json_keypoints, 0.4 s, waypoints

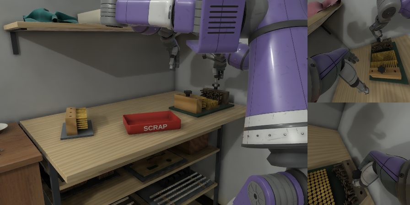R 651 -71 915, 0 0 -100, 94 -34 0, 19, tips 15 23 125, 15 71 126, 6 43 74, -10 40 66. L 540 187 1030, 0 0 -100, -90 44 0, 90, tips 15 6 124, 21 -99 126, 4 -100 125, -12 -100 122. Base. Camera -598 416 1158, 96 -11 -26, -12 -99 -1
{"right": {"points": [651.0, -70.3, 1035.3, 632.5, -63.8, 915.3, 669.4, -77.3, 915.3], "thumb": [15.4, 22.7, 124.6], "index": [14.9, 70.7, 126.1], "middle": [6.4, 43.2, 74.0], "ring": [-10.0, 40.2, 66.0]}, "left": {"points": [540.1, 186.8, 1150.4, 490.4, 210.9, 1030.4, 589.6, 162.4, 1030.3], "thumb": [15.3, 5.5, 124.4], "index": [21.0, -99.3, 125.5], "middle": [4.1, -100.4, 125.2], "ring": [-12.4, -100.0, 121.6]}, "base": [0.0, 0.0, 0.000]}

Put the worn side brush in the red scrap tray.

{"right": {"points": [650.7, -69.2, 1037.3, 640.0, -65.9, 917.3, 661.2, -73.9, 917.3], "thumb": [16.3, 40.1, 119.6], "index": [18.0, 50.3, 120.0], "middle": [6.4, 43.2, 71.0], "ring": [-10.0, 40.2, 63.0]}, "left": {"points": [539.8, 186.6, 1150.4, 493.2, 209.2, 1030.5, 586.2, 163.7, 1030.4], "thumb": [15.3, 4.6, 124.4], "index": [20.9, -98.3, 125.0], "middle": [4.1, -98.9, 125.2], "ring": [-12.4, -98.4, 121.6]}, "base": [0.0, -0.1, 0.000]}
